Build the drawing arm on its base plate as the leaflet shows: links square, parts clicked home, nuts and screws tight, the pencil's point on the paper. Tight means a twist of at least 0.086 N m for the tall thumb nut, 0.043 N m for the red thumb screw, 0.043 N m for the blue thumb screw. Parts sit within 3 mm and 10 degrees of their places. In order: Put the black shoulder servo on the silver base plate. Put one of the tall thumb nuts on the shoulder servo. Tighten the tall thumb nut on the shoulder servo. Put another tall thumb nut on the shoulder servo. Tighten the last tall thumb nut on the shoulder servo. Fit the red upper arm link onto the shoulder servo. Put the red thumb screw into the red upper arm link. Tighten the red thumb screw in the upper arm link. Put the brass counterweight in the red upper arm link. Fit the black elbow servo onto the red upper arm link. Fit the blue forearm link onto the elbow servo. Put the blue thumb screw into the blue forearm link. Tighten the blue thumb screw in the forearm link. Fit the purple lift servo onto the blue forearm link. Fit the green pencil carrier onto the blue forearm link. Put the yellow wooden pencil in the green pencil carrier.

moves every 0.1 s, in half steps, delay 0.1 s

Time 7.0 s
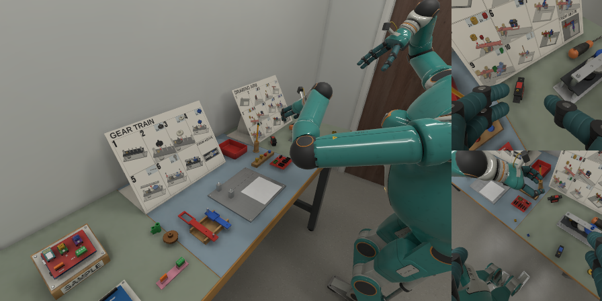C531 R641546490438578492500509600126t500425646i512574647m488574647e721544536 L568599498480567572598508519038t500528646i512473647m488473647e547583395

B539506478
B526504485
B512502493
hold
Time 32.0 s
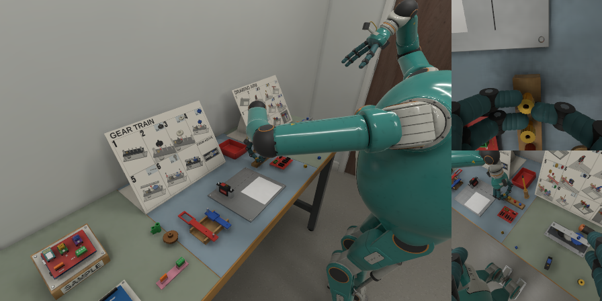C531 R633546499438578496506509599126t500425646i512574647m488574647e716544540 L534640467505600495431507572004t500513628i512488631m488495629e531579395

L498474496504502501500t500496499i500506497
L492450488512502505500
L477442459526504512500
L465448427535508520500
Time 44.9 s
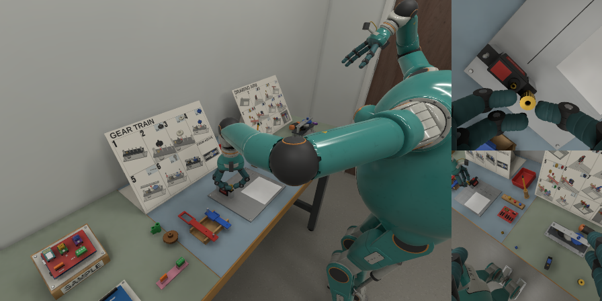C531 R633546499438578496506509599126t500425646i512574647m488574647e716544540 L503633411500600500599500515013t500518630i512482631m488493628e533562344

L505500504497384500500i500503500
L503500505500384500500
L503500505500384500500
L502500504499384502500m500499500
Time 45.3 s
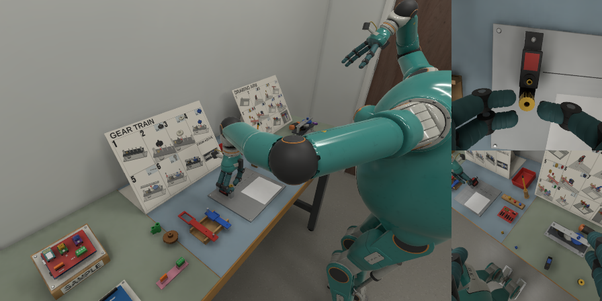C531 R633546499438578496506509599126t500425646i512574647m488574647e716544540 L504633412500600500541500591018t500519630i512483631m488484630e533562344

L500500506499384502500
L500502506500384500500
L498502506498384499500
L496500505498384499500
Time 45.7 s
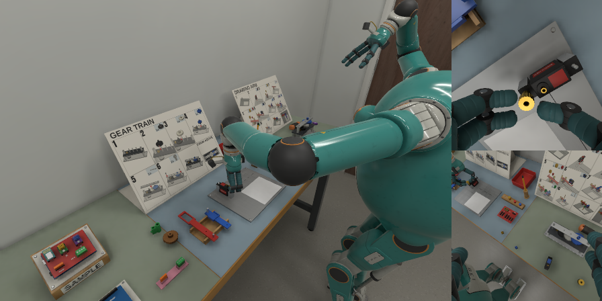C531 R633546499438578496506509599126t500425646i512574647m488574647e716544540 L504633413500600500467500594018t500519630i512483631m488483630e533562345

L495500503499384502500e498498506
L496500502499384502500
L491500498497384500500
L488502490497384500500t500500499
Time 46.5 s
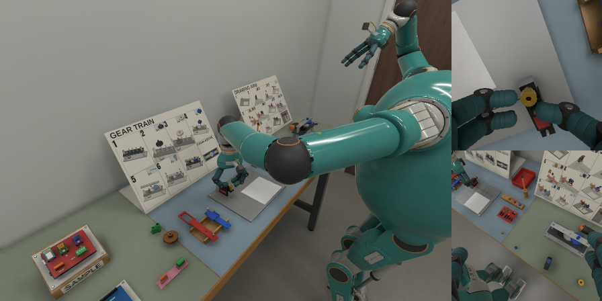C531 R633546499438578496506510599126t500425646i512574647m488574647e715544540 L502633414500600499413500450017t500517629i512483631m488483630e532564347

L497500500500384500500
L498500499500384500500e501492496
L500500494499392502500
L500500494500434500500
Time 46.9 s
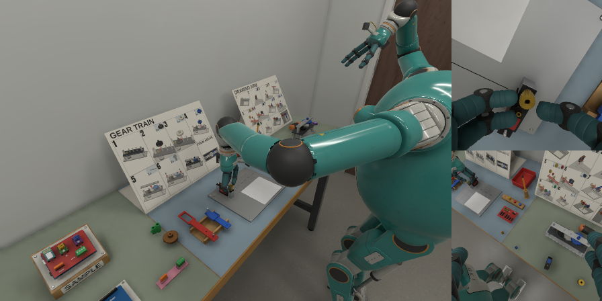C531 R633546499438578496506510599126t500425646i512574647m488574647e716544540 L501633413500600500484500401018t500518630i512483631m488483631e532563345

L500502497500476500500
hold
L500500497m500503499
Lt500496500i500504500m500501499
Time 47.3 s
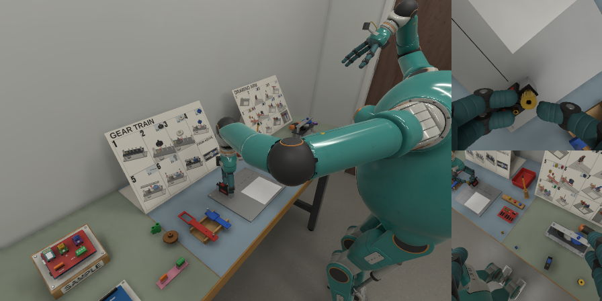C531 R633546499438578496506509599126t500425646i512574647m488574647e716544540 L501633413500600501514501401019t500518630i512483631m488481631e532563345

L500500497500502500500t500495500i500505500
Li500505500m500501499
L500502500500502500500t500497500i500505500
Lt500502500i500501500
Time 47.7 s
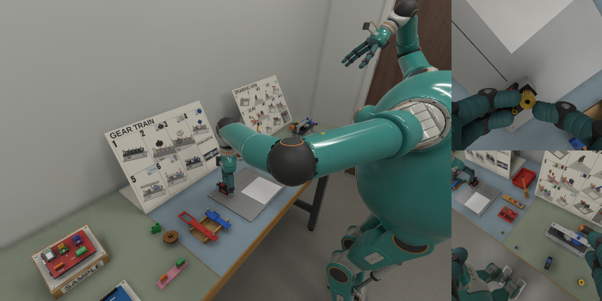C531 R633546499438578496506509599126t500425646i512574647m488574647e716544540 L501633412500600501513501401014t500514630i512487631m488480631e532563345

L500500500500504500500t500499498i500502498m500503498
L500500500500512500500t500496497i500504497m500505498
L502500501500548500500t500494496i500506496m500507497
L502500504501586498500i500506497
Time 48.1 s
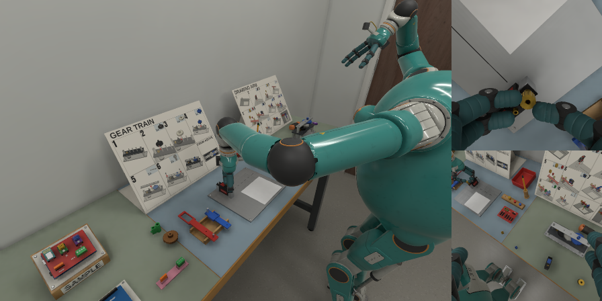C531 R633546499438578496506509599126t500425646i512574647m488574647e716544540 L501633412500600500503500400013t500514629i512487631m488481630e532563345

L502500504501606498500t500495497m500504498
L502500504500610500500i500507497m500502499
L505500504500610500500
L506500502500610500500t500495497i500508497m500502500
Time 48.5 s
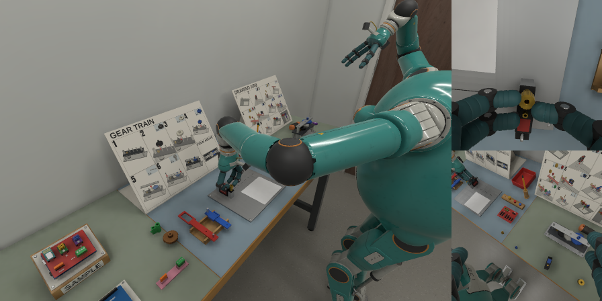C531 R633546499438578496506509599126t500425646i512574647m488574647e716544540 L502633414500600500432500427010t500513629i512487631m488486628e532564346

L504500501501610498500t500494497
L506500500501610498500i500509496
L504500498502610501500m500501500
L505502497502610501500t500494497i500510496m500501500
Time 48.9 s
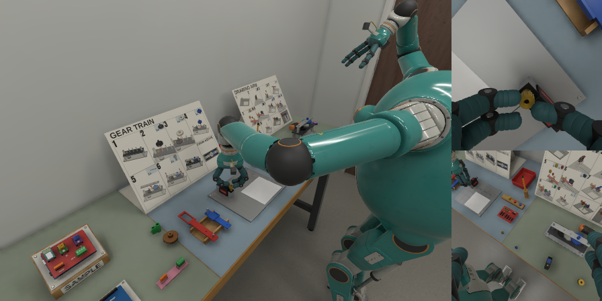C531 R633546499438578496506509599126t500425646i512574647m488574647e716544540 L503633414501600500400501502008t500513629i512487631m488488628e532564346

L504502495500610500500e501490496
L502502494501610498500
L501502493501610498500
L501502493500610500500
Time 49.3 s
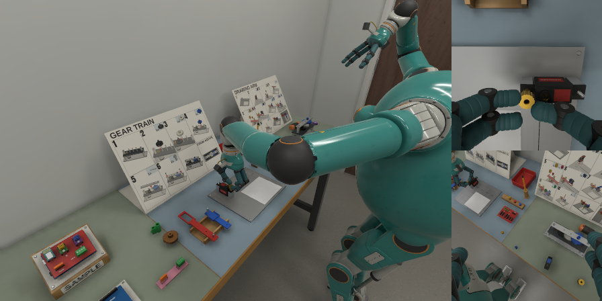C531 R633546499438578496506510599126t500425646i512574647m488574647e716544540 L504633414500600500434500575008t500513629i512487631m488489628e532563346

L498502493500610500500
L498502493501610498500
L495502493503610500500
L494502495503610500500
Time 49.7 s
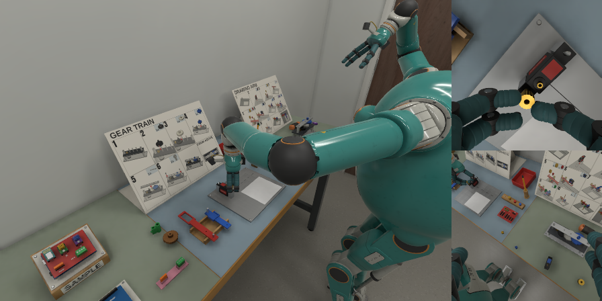C531 R633546499438578496506509599126t500425646i512574647m488574647e716544540 L505633412500600500522500598008t500513629i512487631m488489628e533562344

L494502495503610500500
L493502496501610498500
L491502498500608500500
L493502499502610501500
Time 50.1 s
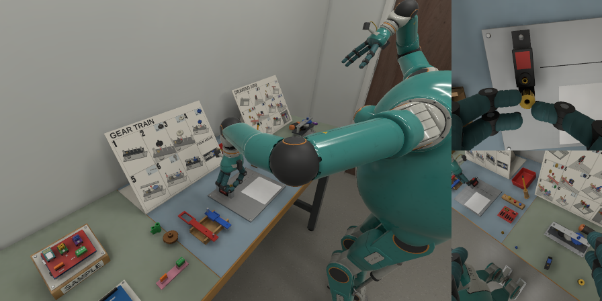C531 R633546499438578496506509599126t500425646i512574647m488574647e716544540 L504633411500600500581500558008t500513629i512487631m488489628e533562343

L492502501503610500500e500494500
L490502502501610498500
L492502503501610498500
L493502505501610498500
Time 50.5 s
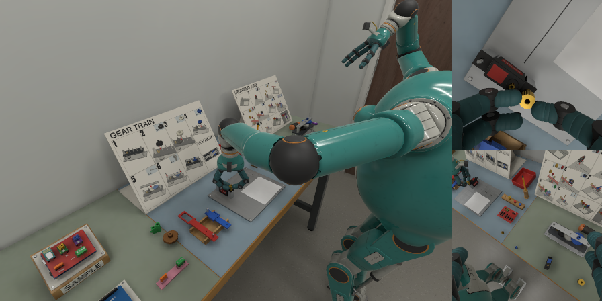C531 R633546499438578496506509599126t500425646i512574647m488574647e716544540 L503633411500600500598500479008t500513630i512487632m488489628e533561344

L495502506501610498500
L498502506500602500500
L500502506502564501500
L502502504500524500500
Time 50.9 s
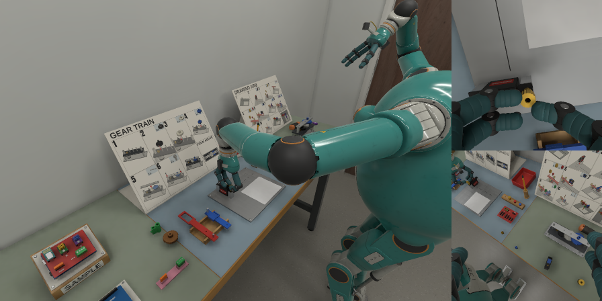C531 R633546499438578496506509599126t500425646i512574647m488574647e716544540 L501633411500600500554500416008t500513630i512487631m488489628e533562344

hold
hold
L503502500501478498500t500495497i500507497
L504502498500452500500t500498499i500502499
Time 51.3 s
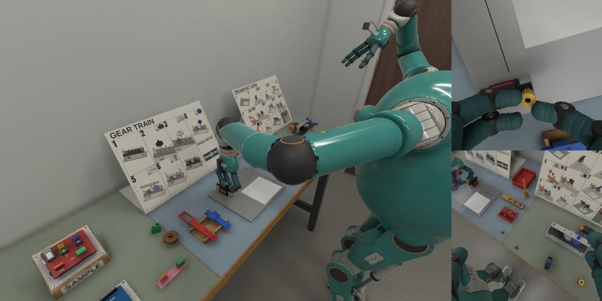C531 R633546499438578496506509599126t500425646i512574647m488574647e716544540 L501633411500600500554500416008t500513630i512487631m488489628e532562345

L506502500500420500500t500501500i500499500m500499500
L506502500500396500500t500503500i500498500m500498500
L506500500499388502500t500504500i500496500m500496500e501492498
L506500500499386502500m500497500
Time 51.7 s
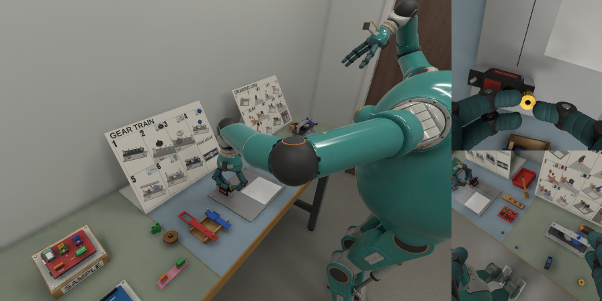C531 R633546499438578496506509599126t500425646i512574647m488574647e716544540 L503633411500600500597500475012t500516630i512487631m488487628e533561344

L506500500499384502500t500502500i500495501m500499500
L506504500500384500500t500502500m500499501
L504500501500384500500t500501500i500499500m500498502
L505500504498386499500
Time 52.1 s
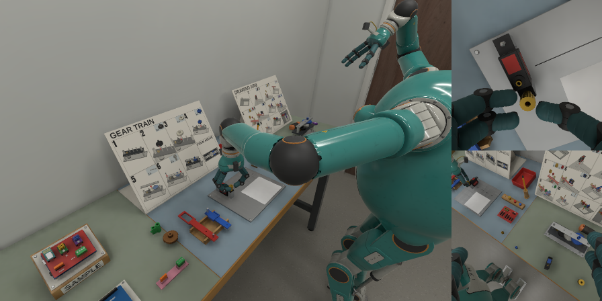C531 R633546499438578496506509599126t500425646i512574647m488574647e716544540 L503633411499600500587500549017t500518630i512483631m488485629e533561344

L505500507497386500500
L503500505499384502500m500499501
L500498506499384502500
L500500506500384500500
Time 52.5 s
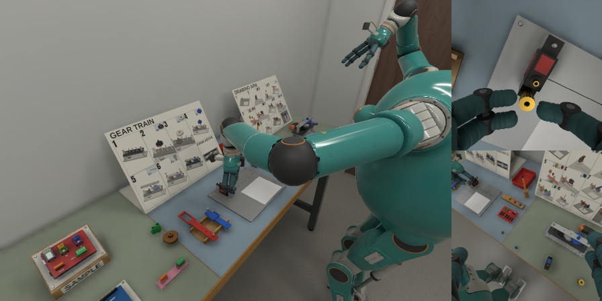C531 R633546499438578496506509599126t500425646i512574647m488574647e716544540 L504633412500600500518500598018t500518630i512483631m488484630e533562344

L499500507500386500500e498498506
L498502506499386502500
L496500505499384502500
L495500503498384499500
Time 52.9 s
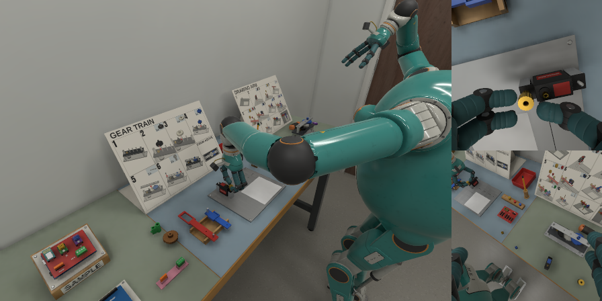C531 R633546499438578496506509599126t500425646i512574647m488574647e716544540 L504633413500600500437500578018t500518630i512483631m488484631e532562345

L493500502498386499500
L490500496496384502500
L488502490496382502500
L486502480496382502500
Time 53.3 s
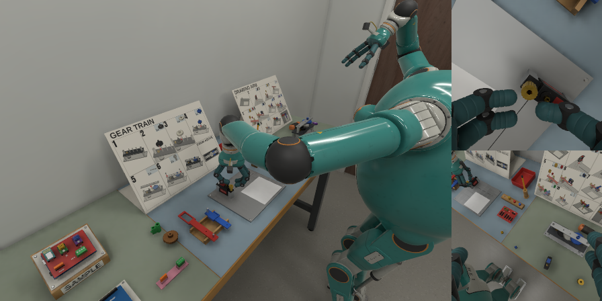C531 R633546499438578496506510599126t500425646i512574647m488574647e716544540 L504633417501600500400501503017t500517629i512483631m488484631e532564347

L487502473496382502500t500502500
L491502468496380499500t500505501e503488487
L497500492500384500500
L496500499499384502500t500501500
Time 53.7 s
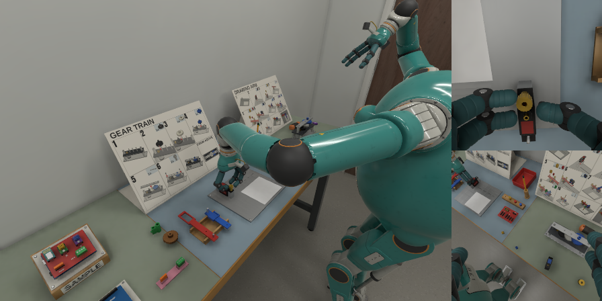C531 R633546498438578496506509599126t500425646i512574647m488574647e715544540 L502633413501600500443500418019t500519629i512483631m488484631e532563346

L497498497499384502500t500499500
L501500493500392500500
L502500494500434500500
L500500497500476500500
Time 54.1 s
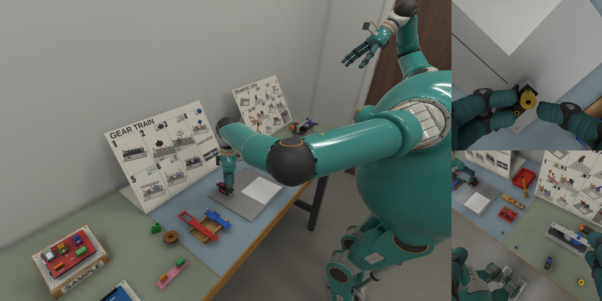C531 R633546499438578496506509599126t500425646i512574647m488574647e716544540 L502633413500600501509501400019t500518629i512483631m488481631e532563345

hold
hold
L500502497500502500500t500496500i500505499m500502498
Lt500495500i500506499m500502499
L498502499500504500500m500502499
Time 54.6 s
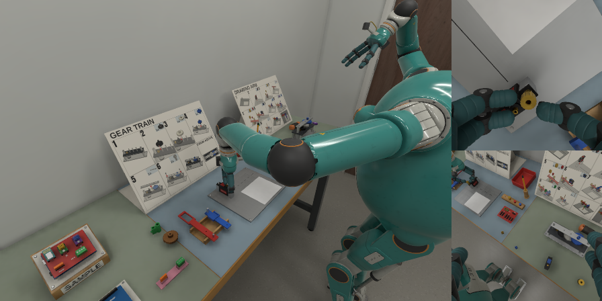C531 R633546499438578496506509599126t500425646i512574647m488574647e716544540 L501633412500600501513501401017t500516629i512485631m488480631e532563345

Lt500497500i500505500m500501499
L500500500500502500500t500501500i500501500m500502499
L500500500500510500500t500499498i500503498m500504498
L500502503500548500500t500496496i500505496m500506497
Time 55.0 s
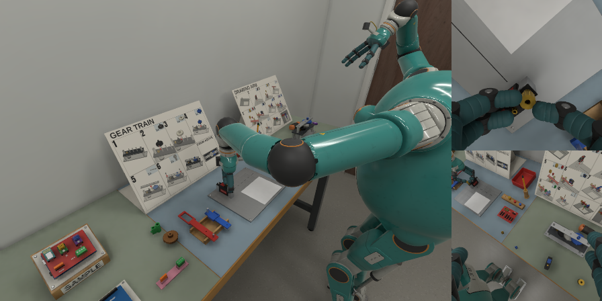C531 R633546499438578496506509599126t500425646i512574647m488574647e716544540 L501633412500600501511501401013t500514630i512487631m488480631e532563345

L500502503500588500500t500495496m500507497
L502500504500606500500t500496498i500505498m500504499
L502500504500610500500t500496498m500503499
L505500504501610498500t500496498i500507497
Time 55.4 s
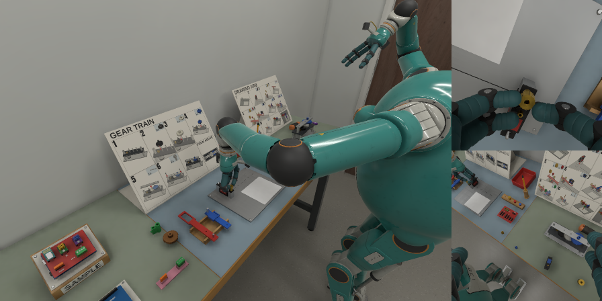C531 R633546499438578496506509599126t500425646i512574647m488574647e716544540 L501633413500600500457500410010t500513628i512487630m488486629e532564346

L506500502501610498500t500495498i500508497m500502500
L504500501500610500500
L506500500500610500500i500509496
L506500500501610498500t500495498m500502500e501490498
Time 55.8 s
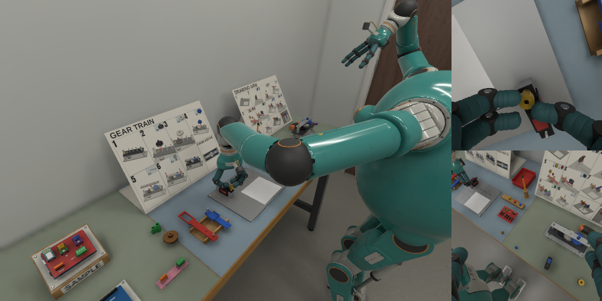C531 R633546499438578496506509599126t500425646i512574647m488574647e716544540 L502633414500600499404500471009t500513628i512486631m488488628e532564346

L504500498501610498500i500510496
L504502495503610500500t500494497
L504502495503610500500
L502502494500610500500
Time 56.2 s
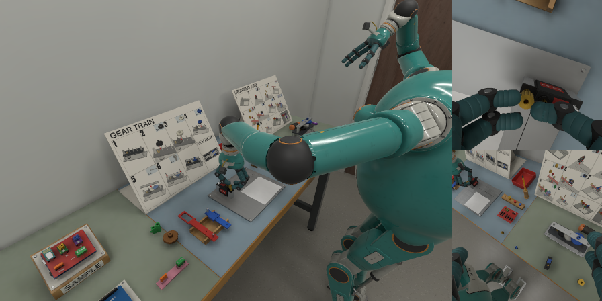C531 R633546499438578496506510599126t500425646i512574647m488574647e716544540 L504633414500600500420500560007t500513629i512487631m488489628e532563346

L501502493500610500500
L499502492501610498500
L498502493501610498500
L495502493502610501500
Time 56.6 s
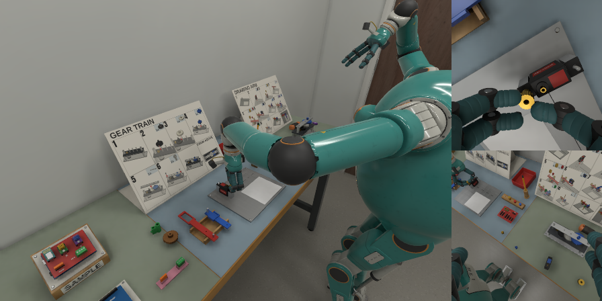C531 R633546499438578496506510599126t500425646i512574647m488574647e716544540 L505633413500600500491500600007t500513629i512487631m488490628e533562345

L495502493502610501500
L494502495501608498500
L493502496501610498500
L493502496501610498500
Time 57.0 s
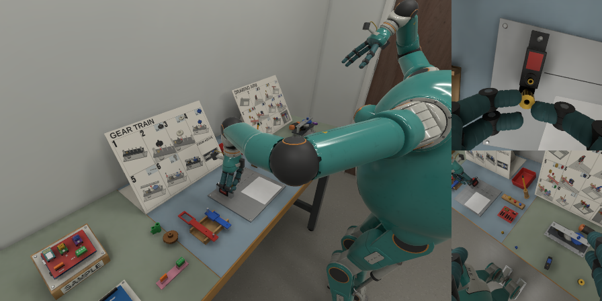C531 R633546499438578496506509599126t500425646i512574647m488574647e716544540 L504633411500600500560500580008t500513629i512487631m488490628e533562344

L491502498503610500500i500510495e499494502
L492502501503610500500e499494502
L492502501500610500500
L493502502500610500500
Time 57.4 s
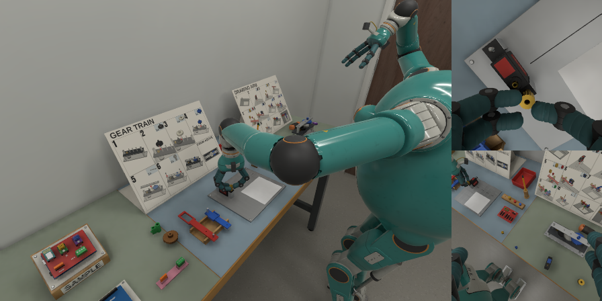C531 R633546499438578496506509599126t500425646i512574647m488574647e716544540 L503633411500600501600500499008t500513629i512487631m488490628e533561344

L493502505501610498500
L496502507501610498500
L498502509501602498500
L500502506501564498500
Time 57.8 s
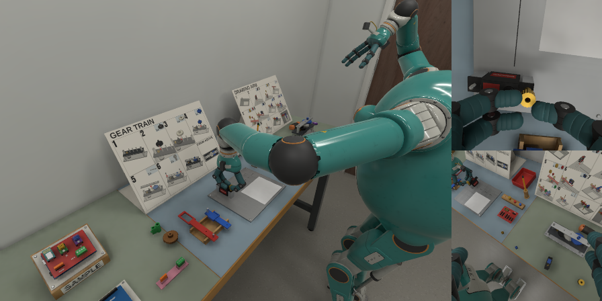C531 R633546499438578496506509599126t500425646i512574647m488574647e716544540 L501633411500600500567500426008t500513630i512487631m488490628e533562345

hold
L503502503500504500500
hold
L503502503500496500500t500495498i500508496
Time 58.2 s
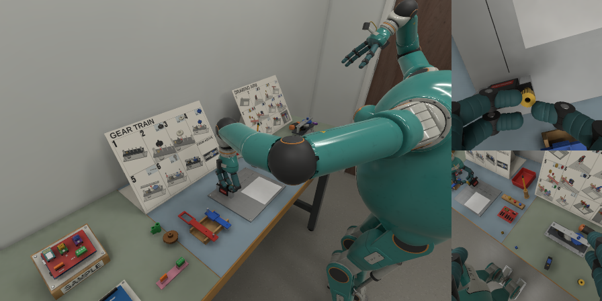C531 R633546499438578496506509599126t500425646i512574647m488574647e716544540 L501633411500600500552500415008t500513630i512487631m488490628e533562345

L504502501500478500500t500498499i500503499
L504502501500454500500t500501500i500499500m500499500
L506502500500422500500t500502500i500498500m500498500
L507502498500398500500t500504500i500496500m500496500
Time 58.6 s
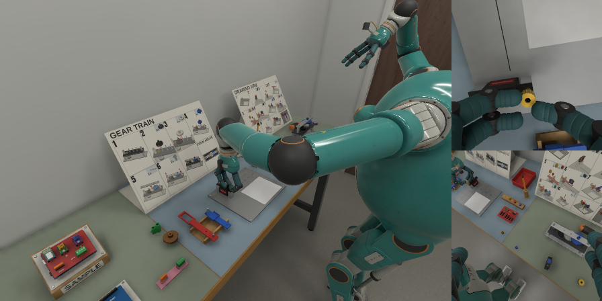C531 R633546499438578496506509599126t500425646i512574647m488574647e716544540 L501633411500600500566500425008t500513630i512487631m488490628e533562345

L505500497499388502500t500504500i500496500e501492496
L504500498499386502500i500495501
L503502500499384502500
L504502501500384500500i500496501
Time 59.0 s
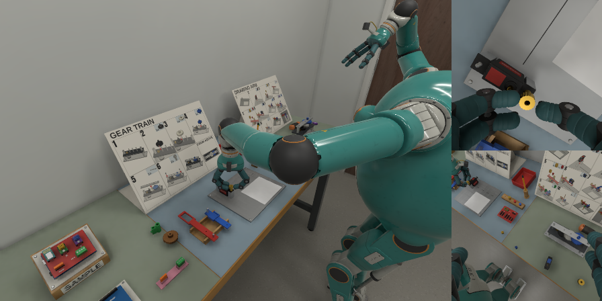C531 R633546499438578496506509599126t500425646i512574647m488574647e716544540 L503633411499600500600501507016t500518630i512484631m488486628e533561344

L506500502500384500500i500499500m500499501
L506500502500384500500m500498502
L506500505499386502500i500501500
L502500507497386500500m500498501
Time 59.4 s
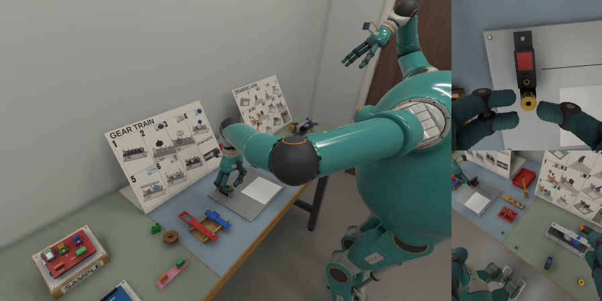C531 R633546499438578496506509599126t500425646i512574647m488574647e716544540 L504633411500600500567500574018t500518630i512482631m488485629e533562343

L499500507500384500500
L500500506500384500500e498498506
L500500506499386502500
L498500506499384502500
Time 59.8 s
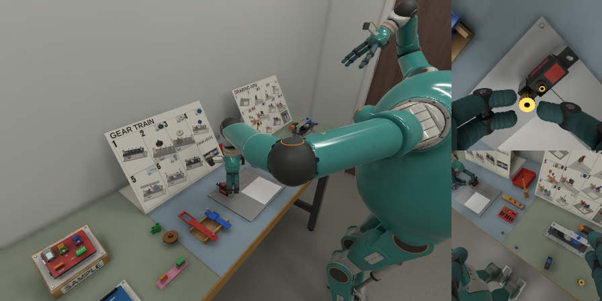C531 R633546499438578496506509599126t500425646i512574647m488574647e716544540 L504633412500600500486500599018t500518630i512482631m488483630e533562345

L498500506500384500500
L495500503500386500500
L493500502497386500500
L490502496497384500500
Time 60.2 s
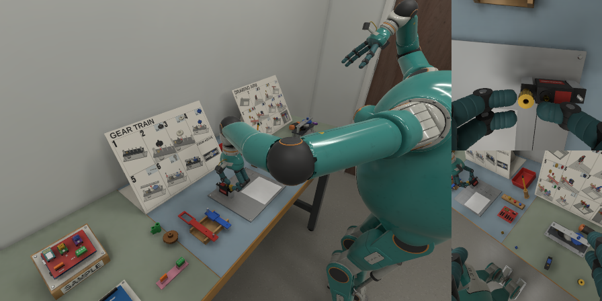C531 R633546499438578496506509599126t500425646i512574647m488574647e716544540 L504633414500600501416500554018t500518630i512482631m488483630e532563346

L486502488497382500500
L486502480497382500500
L488502471494380500500e504490490
L489502464493380499500t500505501e505488488
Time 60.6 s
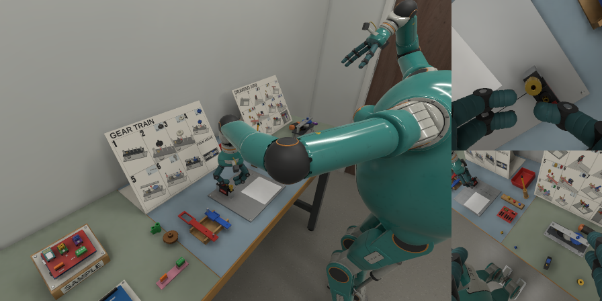C531 R633546500438578496506510599126t500425646i512574647m488574647e716544540 L503633417500600501408501461015t500515628i512482631m488483630e532564347

L495500485500384500500e504494493
L497500497499384502500t500501500
L498502499499384502500
L500500497500392500500t500499500
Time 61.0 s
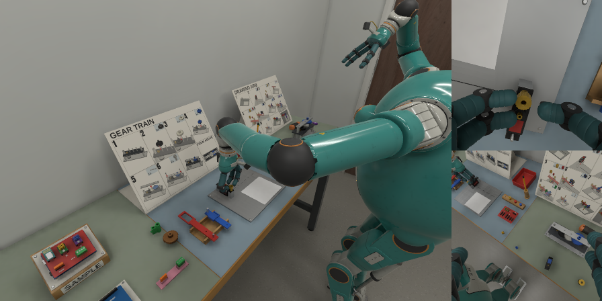C531 R633546498438578496506509599126t500425646i512574647m488574647e716544540 L501633412500600500463500407019t500519629i512482631m488483630e532563346

L500500494500432500500
hold
Lm500503499
Lm500504499
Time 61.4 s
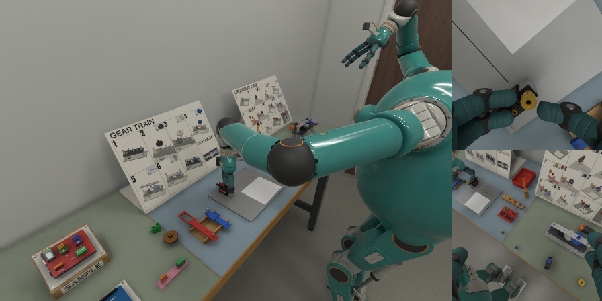C531 R633546499438578496506509599126t500425646i512574647m488574647e716544540 L501633413500600501513501401020t500518629i512482631m488480631e532563345

L500500497t500496500i500505499m500502499
Lm500501499
Lt500496500i500505500
L500500497500502500500t500497500i500505500
